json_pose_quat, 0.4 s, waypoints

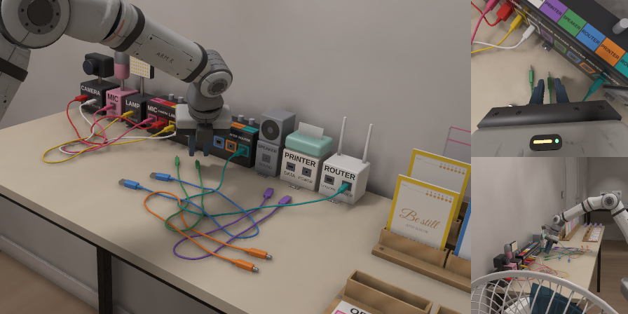R 636 -229 44, 41 19 -89, 43 -90 0, 21. Camera -368 -555 508, 89 21 -41, 27 -96 8
{"arm": {"position": [0.636, -0.229, 0.044], "rotation": [0.049, -0.949, -0.214, -0.226], "gripper": 0.021}}

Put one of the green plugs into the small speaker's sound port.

{"arm": {"position": [0.636, -0.228, 0.015], "rotation": [0.042, -0.954, -0.205, -0.215]}}
